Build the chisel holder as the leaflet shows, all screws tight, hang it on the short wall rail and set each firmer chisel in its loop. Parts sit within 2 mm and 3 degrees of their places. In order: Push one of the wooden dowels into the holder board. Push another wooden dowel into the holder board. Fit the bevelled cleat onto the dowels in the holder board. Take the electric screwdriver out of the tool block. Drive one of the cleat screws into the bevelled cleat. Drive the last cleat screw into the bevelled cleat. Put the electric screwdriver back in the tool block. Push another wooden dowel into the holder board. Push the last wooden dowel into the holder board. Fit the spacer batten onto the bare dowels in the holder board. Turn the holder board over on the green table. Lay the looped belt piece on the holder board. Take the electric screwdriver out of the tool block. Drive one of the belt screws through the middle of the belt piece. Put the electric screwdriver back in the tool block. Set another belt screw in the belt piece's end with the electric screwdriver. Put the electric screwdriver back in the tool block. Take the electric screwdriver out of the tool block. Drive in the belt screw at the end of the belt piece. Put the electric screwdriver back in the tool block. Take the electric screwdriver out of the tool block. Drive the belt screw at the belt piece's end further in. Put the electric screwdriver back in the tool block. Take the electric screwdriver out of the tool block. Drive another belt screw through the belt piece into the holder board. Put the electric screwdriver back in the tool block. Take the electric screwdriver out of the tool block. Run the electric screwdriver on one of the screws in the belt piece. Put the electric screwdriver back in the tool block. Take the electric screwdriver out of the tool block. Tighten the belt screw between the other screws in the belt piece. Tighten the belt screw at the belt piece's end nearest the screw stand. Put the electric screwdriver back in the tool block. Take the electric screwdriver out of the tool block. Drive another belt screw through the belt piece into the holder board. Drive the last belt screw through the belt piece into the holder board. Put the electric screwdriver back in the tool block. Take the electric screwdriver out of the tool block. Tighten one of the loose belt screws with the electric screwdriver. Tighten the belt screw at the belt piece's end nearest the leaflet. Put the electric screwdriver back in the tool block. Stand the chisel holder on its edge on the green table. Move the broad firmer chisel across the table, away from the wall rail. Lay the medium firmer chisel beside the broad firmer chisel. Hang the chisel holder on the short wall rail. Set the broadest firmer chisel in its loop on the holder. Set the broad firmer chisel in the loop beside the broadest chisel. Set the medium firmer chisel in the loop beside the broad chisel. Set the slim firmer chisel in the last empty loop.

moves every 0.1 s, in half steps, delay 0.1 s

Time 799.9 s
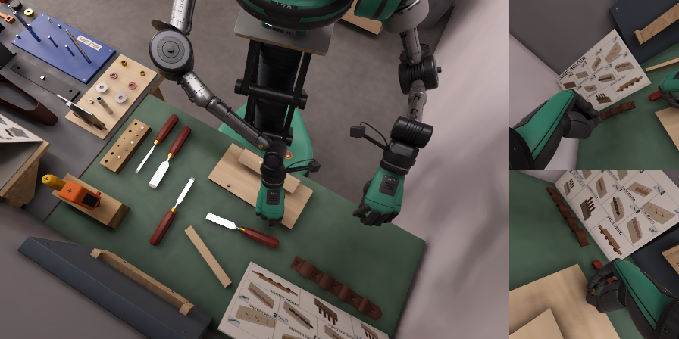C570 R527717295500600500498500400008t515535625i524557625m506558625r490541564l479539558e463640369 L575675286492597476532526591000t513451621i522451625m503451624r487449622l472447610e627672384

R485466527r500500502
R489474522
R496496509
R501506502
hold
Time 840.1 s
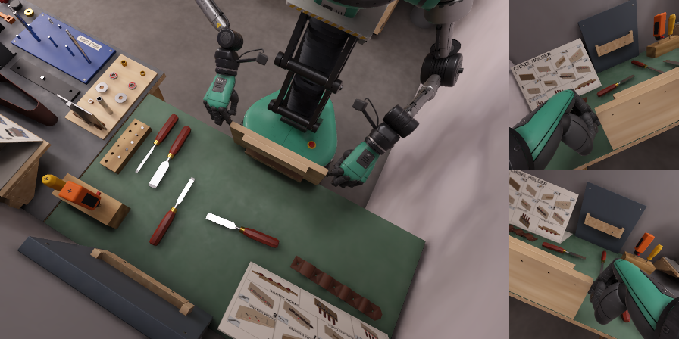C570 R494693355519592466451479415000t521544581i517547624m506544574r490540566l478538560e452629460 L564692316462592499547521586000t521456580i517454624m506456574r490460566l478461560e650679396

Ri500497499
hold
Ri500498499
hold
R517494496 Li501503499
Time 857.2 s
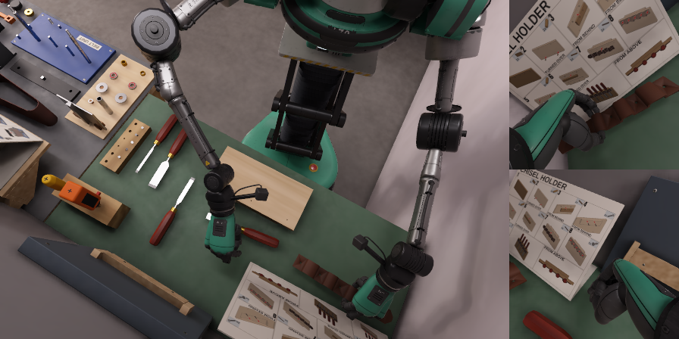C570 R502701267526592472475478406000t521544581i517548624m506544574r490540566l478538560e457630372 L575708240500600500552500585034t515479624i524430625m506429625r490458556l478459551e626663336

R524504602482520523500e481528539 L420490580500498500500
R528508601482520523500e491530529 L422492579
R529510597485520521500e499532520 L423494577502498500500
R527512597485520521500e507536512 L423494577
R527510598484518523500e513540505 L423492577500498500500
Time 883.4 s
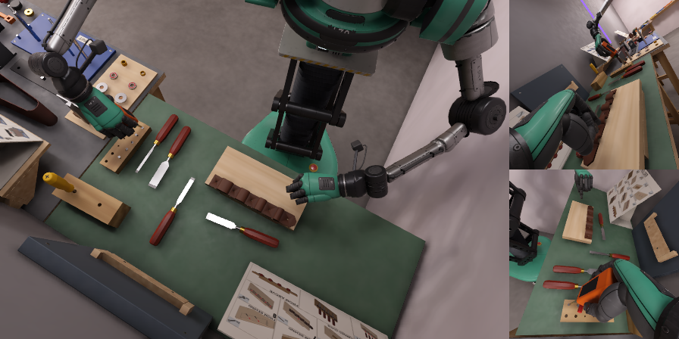C570 R425681351504595530565521427036t513519624i522569626m504571626r487569621l472565610e439619426 L539699307450587499587550501000t521456581i518454624m506456574r490460566l478461560e654664349

R500502498t504539486i498474490
R500504498
R500504500
R500502502
R501504504
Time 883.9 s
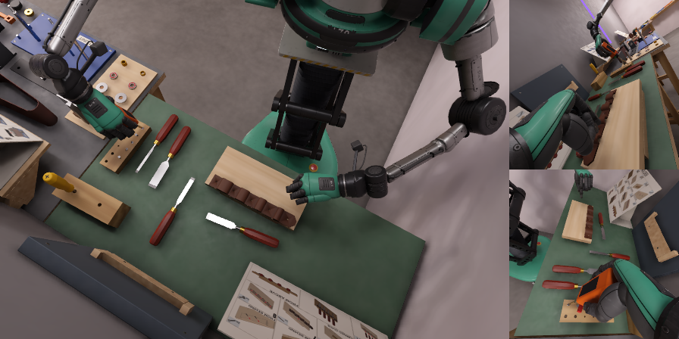C570 R425682350504595530565521427036t514519624i521570626m504570626r487569621l472565610e439619426 L539699307450587499587550501000t521456581i518454624m506456574r490460566l478461560e654664349

R501506504
hold
Rt505539486
hold
hold
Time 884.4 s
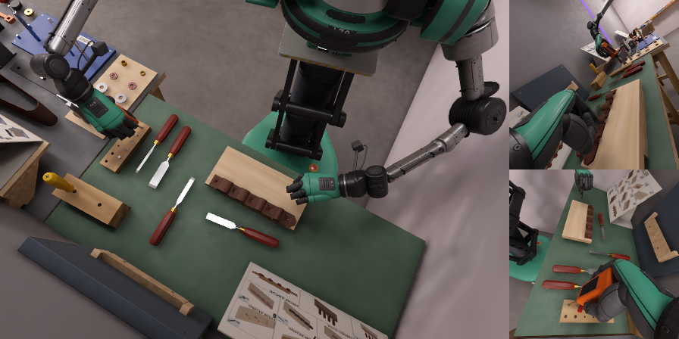C570 R425682350503595530565521427036t514519624i521569626m504570626r487569621l472565610e439619426 L539699307450587499587550501000t521456581i518454624m506456574r490460566l478461560e654664349

hold
hold
R500496500
R500490500
R501484496
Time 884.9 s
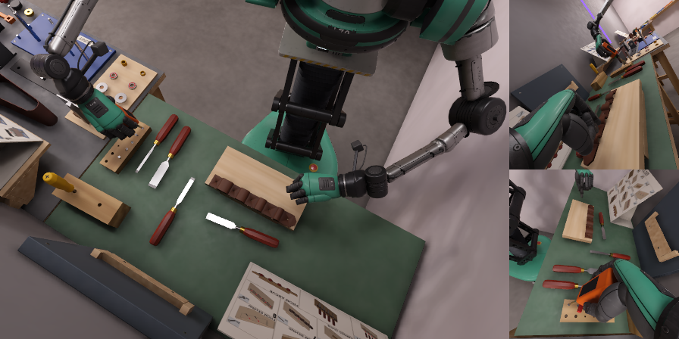C570 R425682351503595530565521427036t514519624i521570626m504570626r487568621l472565610e439619426 L539699307450587499587550501000t521456581i518454624m506456574r490460566l478461560e654664349

R500480498498500500500
R501478513488500499500
R499476533478500499500
R498474543472500498500
R498474545470500497500
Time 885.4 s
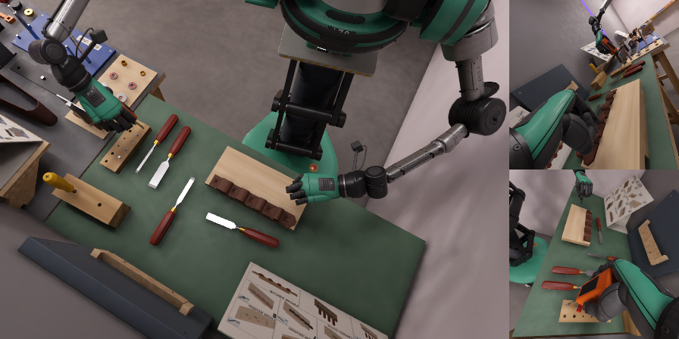C570 R424678354504598520565513425036t515519624i521570626m504570626r487568621l472565610e439616432 L538699307450587499587550501000t521456581i518454624m506456574r490460566l478461560e654664349

R500476545470500497500
R499480541474500498500
R500486525482500500500
R500494510
hold
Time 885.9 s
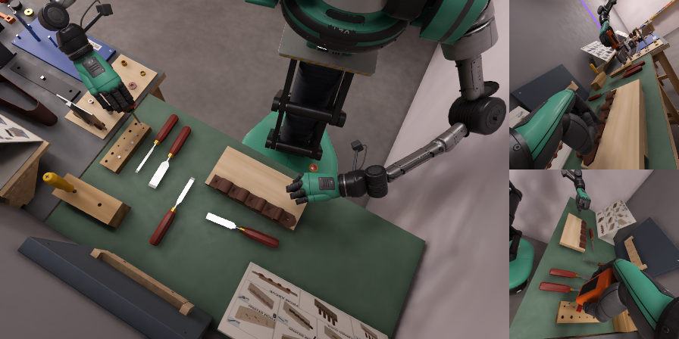C570 R424674362505600498565496424036t515519624i521569626m504570626r487568621l472565610e445610448 L539699307450587499587550501000t521456581i518454624m506456574r490460566l478461560e654664349

R500498500502500499500
hold
hold
R536494476
R573492451e497510495
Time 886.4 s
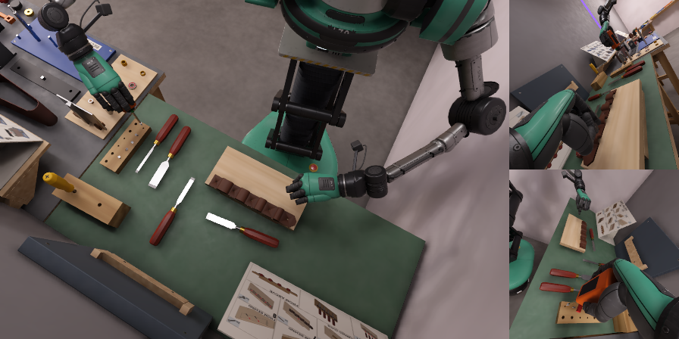C570 R424674362505600499565496424036t515519624i521569626m504570626r487568621l472565610e445610449 L538699307450587499587550501000t521456581i518454624m506456574r490460566l478461560e654664349

R592492441e494510488
R592490441
R591492443
R591492443498498501500
R591492443
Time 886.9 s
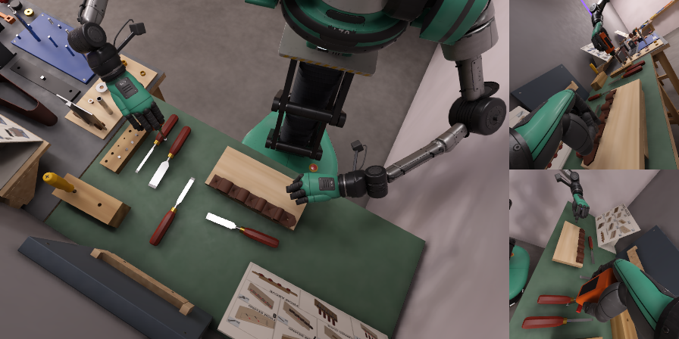C570 R448672347505600500565496424036t515519624i521569626m504570626r487568621l472565610e443612445 L539699307450587499587550501000t521456581i518454624m506456574r490460566l478461560e654664349

R592490441r501495498
R590488439
R588488438
R588490438
R592492441
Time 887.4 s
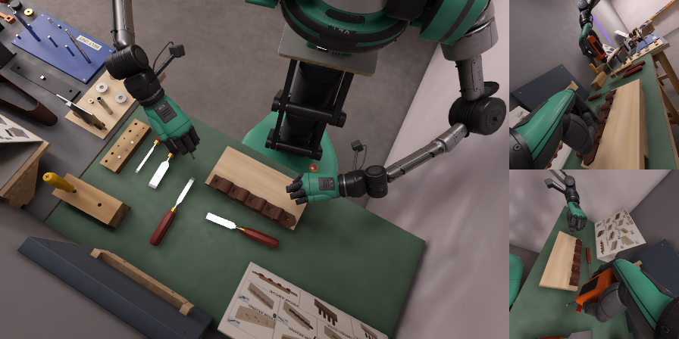C570 R471671331504600499566496425036t515519624i521569626m504570626r488567621l472565610e439616432 L539699307450587499587550501000t521456581i518454624m506456574r490460566l478461560e654664349

R592490441
R592490441
R589492443e508516414
R589492445
R589492445498502501500
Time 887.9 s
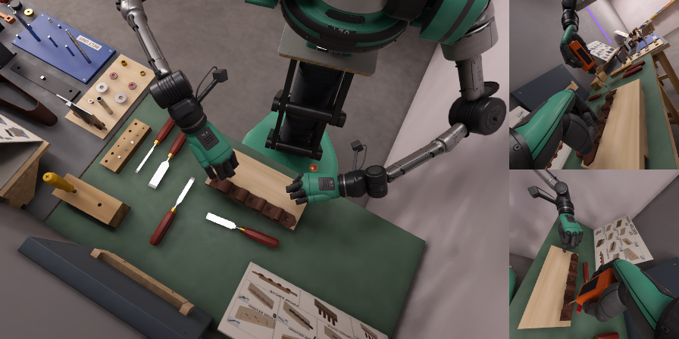C570 R494669315504600499566497425036t515519624i521569626m504570626r488567621l472565610e439622410 L539699307450587499587550501000t521456581i518454624m506456574r490460566l478461560e654664349

R586496446
R568510456t502540486m501484493
R546522470
R522520487
hold
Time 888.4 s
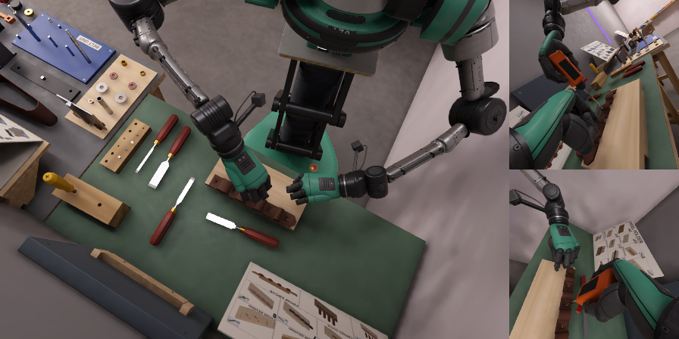C570 R512672303504600499565497424036t515519624i521569626m504570625r488567621l472565610e445627391 L539699307450587499587550502000t521456581i518454624m506456574r490460566l478461560e654664349

hold
hold
hold
hold
R500506500
R500514500
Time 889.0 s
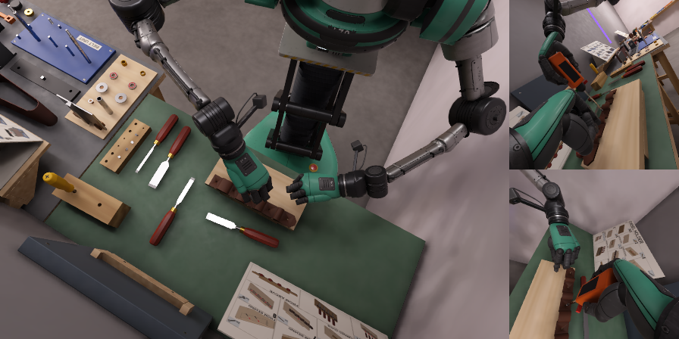C570 R512672303504600498565496424036t515519624i521569626m504570625r488567621l472565610e445627390 L539699307450587499587550501000t521456581i518454624m506456574r490460566l478461560e654664349

R500512500
hold
hold
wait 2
R501496502498500500500
hold
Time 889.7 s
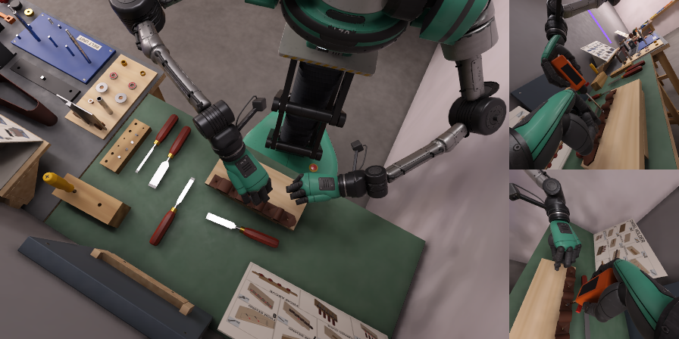C570 R512675303504600498565496424036t515519624i521569626m504570625r488567621l472565610e445628390 L539699307450587499587550501000t521456581i518454624m506456574r490460566l478461560e654664349

R500498500498500500500
R500498500
hold
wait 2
R500504502t501540486
R500510502
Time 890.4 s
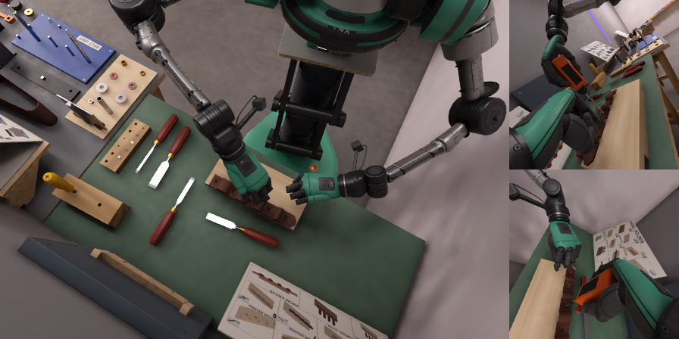C570 R512675303504600497565495424036t515519624i521569626m504570625r488567621l472565610e445628391 L539699307450587499587550501000t521456581i518454624m506456574r490460566l478461560e654664349

R500508502
hold
hold
hold
hold
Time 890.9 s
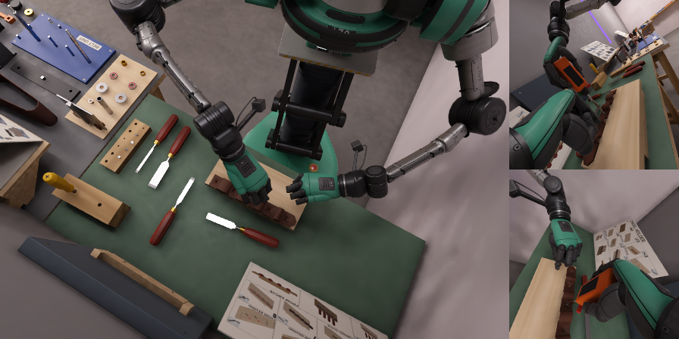C570 R512676303504600497565495424036t515519624i521569626m504570625r488568621l472565610e445629391 L539699307450587499587550501000t521456581i518454624m506456574r490460566l478461560e654664349

R501500502
hold
hold
hold
hold
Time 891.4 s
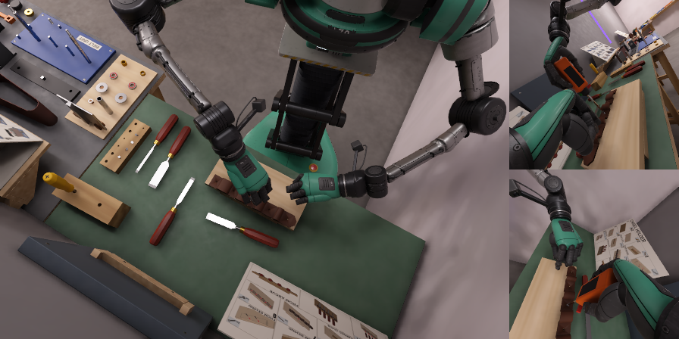C570 R512677304504600497565495424036t515519624i521569626m504570625r488568621l472565610e445629391 L539699307450587499587550501000t521456581i518454624m506456574r490460566l478461560e654664349

hold
hold
R501498502
R501500502
R502502500
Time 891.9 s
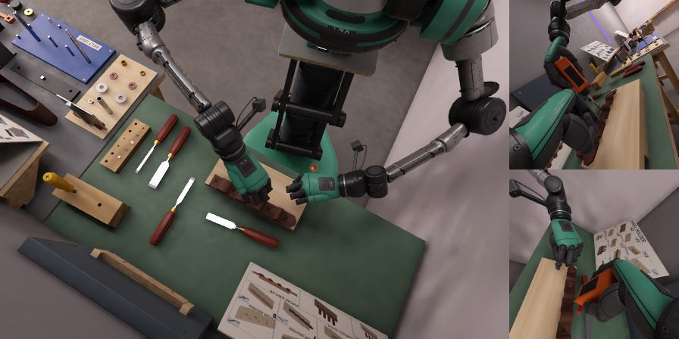C570 R512677304504600497565495424036t515519624i521569626m504570625r488568621l472565610e445629391 L539699307450587499587550501000t521456581i518454624m506456574r490460566l478461560e654664349

R502504500
hold
R500504502
R500506502
hold
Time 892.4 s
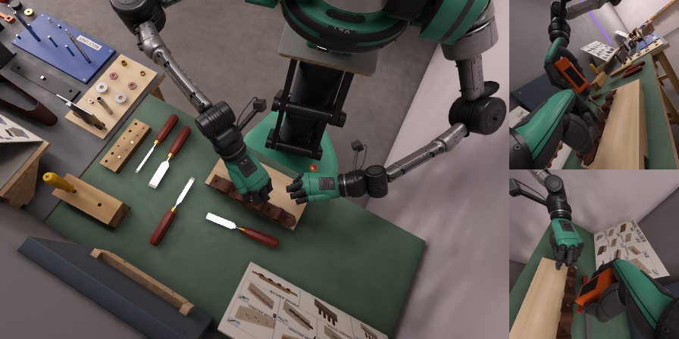C570 R512677304504600497565495424036t514519624i521569626m504570625r488568621l472565610e445629391 L539699307450587499587550501000t521456581i518454624m506456574r490460566l478461560e654664349

R500508500
hold
Rt504540486i499474490m500483493r501496499
hold
hold
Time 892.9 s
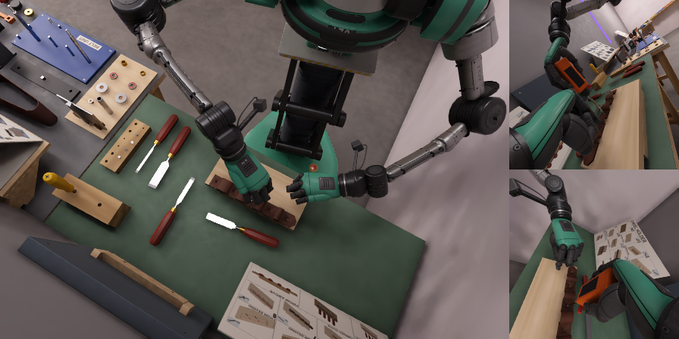C570 R513677304504600497565495424036t514519624i522569626m504570625r488568621l472565610e445629391 L539699307450587499587550501000t521456581i518454624m506456574r490460566l478461560e654664349

hold
hold
hold
hold
Rt505540486
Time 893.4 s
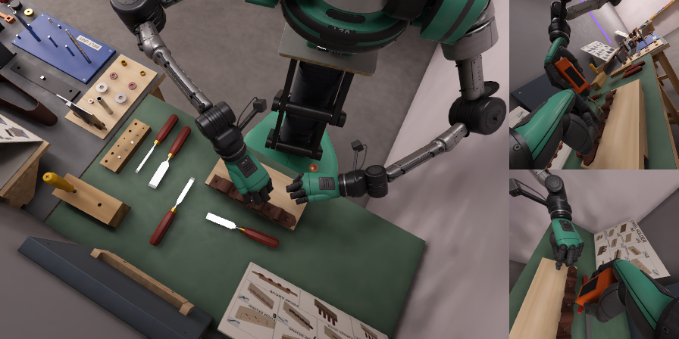C570 R513677304504600497565495424036t514519624i522569626m504570625r488568621l472565610e445629391 L539699307450587499587550501000t521456581i518454624m506456574r490460566l478461560e654664349

hold
hold
hold
hold
hold
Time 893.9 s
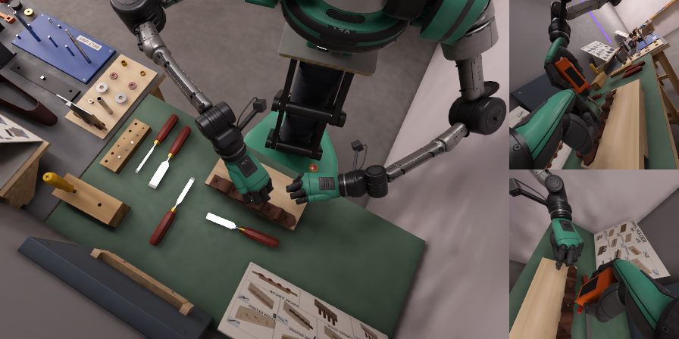C570 R513677304504600497565495424036t514519624i522569626m504570625r488568621l472565610e445629391 L539699307450587499587550501000t521456581i518454624m506456574r490460566l478461560e654664349

hold
Rt506540486
hold
hold
hold
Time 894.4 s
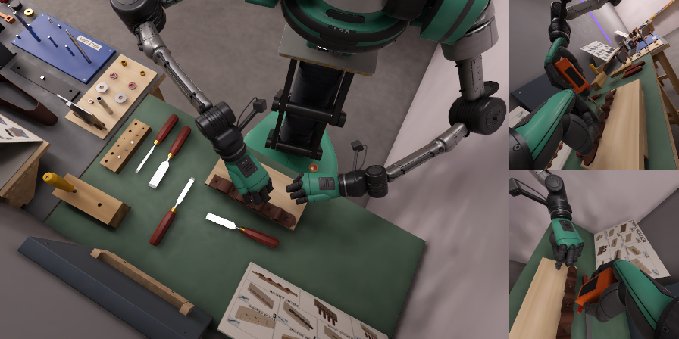C570 R512677304504600497565495424036t514519624i522569626m504570625r488568621l472565610e445629391 L539699307450587499587550501000t521456581i518454624m506456574r490460566l478461560e654664349

hold
hold
hold
hold
hold
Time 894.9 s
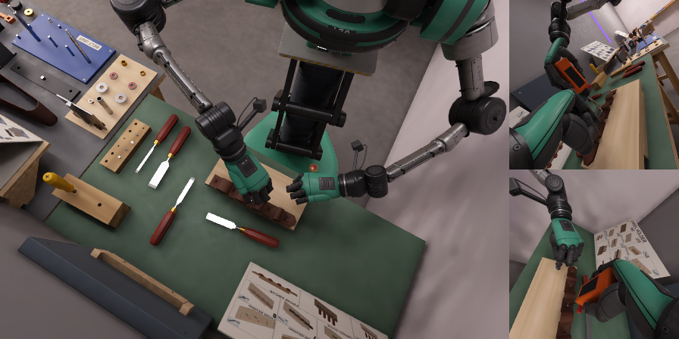C570 R512677304504600497565495424036t514519624i522569626m504570625r488568621l472565610e445629391 L539699307450587499587550501000t521456581i518454624m506456574r490460566l478461560e654664349

hold
hold
hold
Rt507540486i498473490r500496499
hold
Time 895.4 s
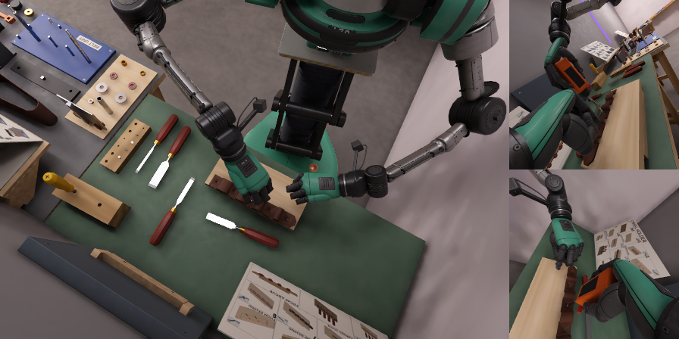C570 R512677304504600497565495424036t514519624i522569626m504570625r488568621l472565610e445629391 L539699307450587499587550501000t521456581i518454624m506456574r490460566l478461560e654664349

hold
hold
hold
hold
hold
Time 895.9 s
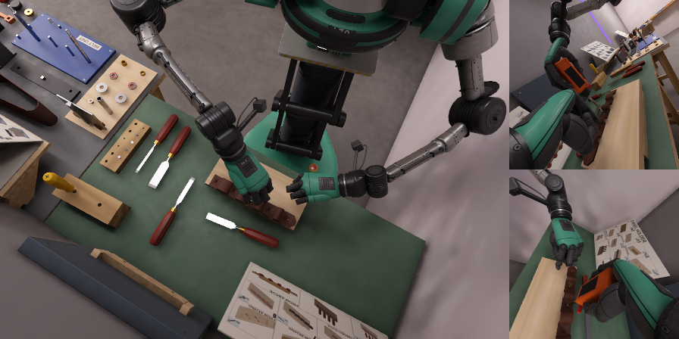C570 R512677304504600497565495424036t515519624i523569626m505570625r488568621l472565610e445629391 L539699307450587499587550501000t521456581i518454624m506456574r490460566l478461560e654664349

hold
hold
hold
hold
hold
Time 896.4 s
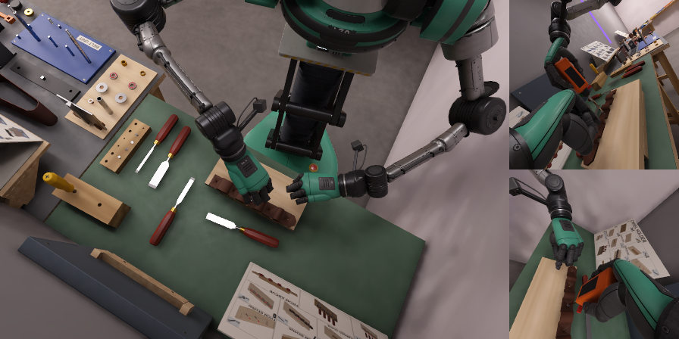C570 R512678304504600497565495424036t515519624i523569626m505570625r488568621l472565610e445629391 L539699307450587499587550501000t521456581i518454624m506456574r490460566l478461560e654664349

hold
R500504502
hold
hold
hold
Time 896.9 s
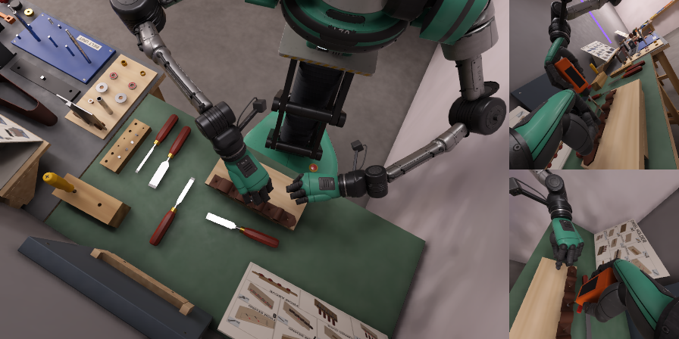C570 R512678304504600497565495424036t515519624i523569626m505570625r488568621l472565610e445629391 L539699307450587499587550501000t521456581i518454624m506456574r490460566l478461560e654664349

hold
Rt507540486i497472489
R500506502
R499506504
hold
R500508502
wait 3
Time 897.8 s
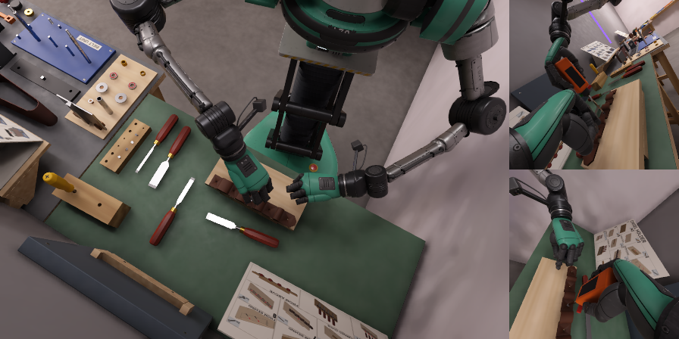C570 R512678304504600496565494424036t515519624i523569626m505570625r488568621l472565610e445629391 L539699307450587499587550501000t521456581i518454624m506456574r490460566l478461560e654664349

hold
hold
R500510502
R500512500
hold
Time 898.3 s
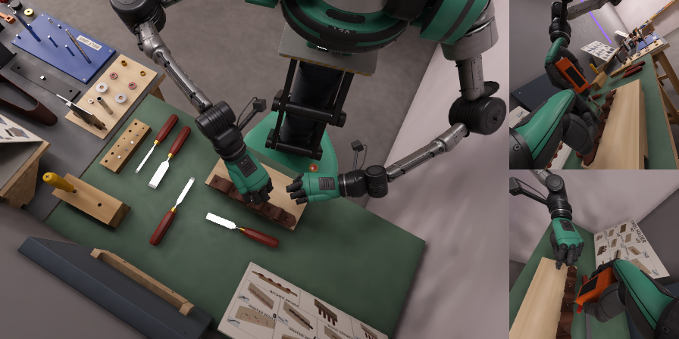C570 R512678304504600496565494425036t515519624i523569626m505570625r488568621l472565610e445629391 L539699307450587499587550501000t521456581i518454624m506456574r490460566l478461560e654664349

R498514501
R498516501
hold
hold
hold
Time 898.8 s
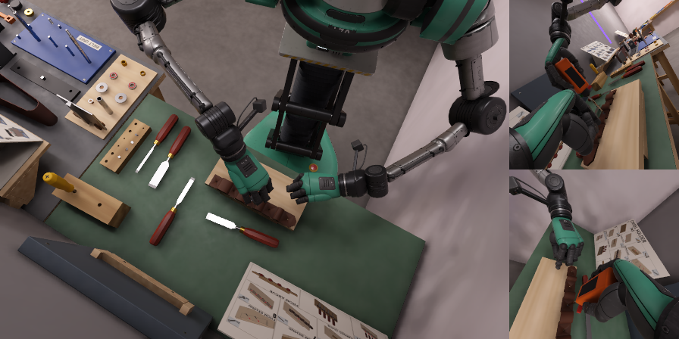C570 R512678304504600496565494425036t515519624i524569626m505570625r488568621l472565610e445629391 L539699307450587499587550501000t521456581i518454624m506456574r490460566l478461560e654664349

hold
hold
R500506502
R500500502
R498498500
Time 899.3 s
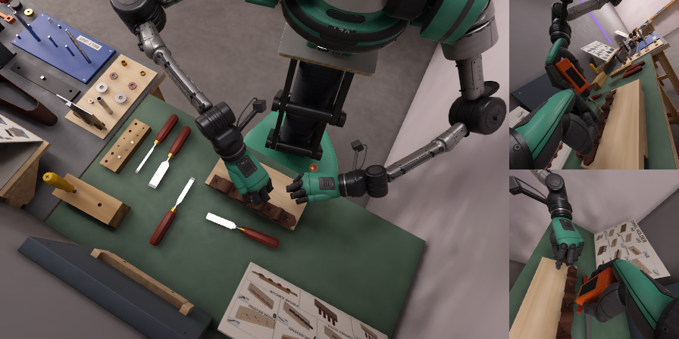C570 R512678304504600496565495425036t515519624i524569626m505570625r488568621l472565610e445629391 L539699307450587499587550501000t521456581i518454624m506456574r490460566l478461560e654664349

hold
R500498502
hold
hold
hold
